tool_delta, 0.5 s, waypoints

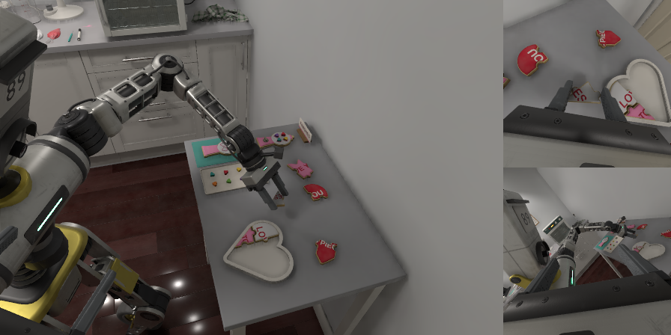R -215 348 186, 17 18 97, 89 39 -23, 110. L 98 726 594, 54 76 -37, -56 1 -83, 53. Base. Camera 790, 2 71 70, 100 -3 0

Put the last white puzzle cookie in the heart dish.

R500500500 L523570504547500445497 B500500500
